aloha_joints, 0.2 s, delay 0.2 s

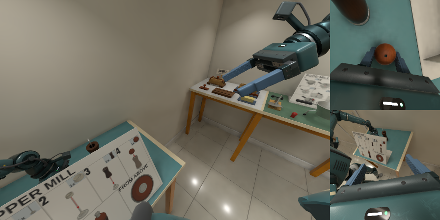R joints 63 69 -15 113 -54 91 -15, 363 -241 475, 22 76 -61, 94 -33 -7, 110. L joints 86 69 -121 92 -67 47 -75, 418 357 24, 5 -37 -93, -99 -14 0, 53. Torso joints 494. Base. Camera 117 -14 579, 82 -14 -56, -16 -99 0
[1.503, 1.212, -2.113, 1.597, -1.165, 0.818, -1.310, 0.49, 1.106, 1.204, -0.266, 1.966, -0.935, 1.589, -0.258, 1.00, 0.494, 0.000, 0.000, 0.000]

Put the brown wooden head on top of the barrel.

[1.629, 1.233, -2.102, 1.648, -1.191, 0.912, -1.180, 0.40, 1.088, 1.212, -0.260, 1.972, -0.934, 1.581, -0.266, 1.00, 0.497, 0.000, 0.000, 0.000]
